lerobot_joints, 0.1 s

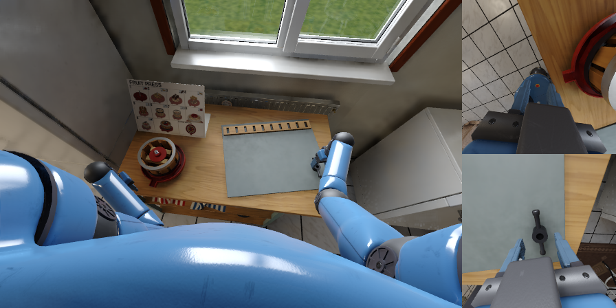R joints 22 25 59 0 -85 -36, 545 -402 64, 0 0 -100, 24 -97 0, 62. L joints 55 -4 109 0 -105 0, 268 484 125, -1 0 -100, 82 -57 -1, 36. Torso joints 783. Base. Camera 95 8 910, 47 6 -88, 12 -99 0
{"right_j1.pos": 21.8, "right_j2.pos": 25.2, "right_j3.pos": 59.4, "right_j4.pos": -0.1, "right_j5.pos": -84.6, "right_j6.pos": -35.9, "right_grip.pos": 66, "left_j1.pos": 54.6, "left_j2.pos": -4.0, "left_j3.pos": 108.8, "left_j4.pos": -0.5, "left_j5.pos": -105.1, "left_j6.pos": 0.3, "left_grip.pos": 38, "t1.pos": 782.8, "forward.pos": 0.0, "left.pos": 0.0, "turn_left.pos": 0.0}

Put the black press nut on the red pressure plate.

{"right_j1.pos": 21.9, "right_j2.pos": 26.3, "right_j3.pos": 54.6, "right_j4.pos": -0.1, "right_j5.pos": -81.0, "right_j6.pos": -35.5, "right_grip.pos": 66, "left_j1.pos": 54.6, "left_j2.pos": -4.0, "left_j3.pos": 108.8, "left_j4.pos": -0.5, "left_j5.pos": -105.1, "left_j6.pos": 0.3, "left_grip.pos": 38, "t1.pos": 782.8, "forward.pos": 0.1, "left.pos": -0.1, "turn_left.pos": 0.0}
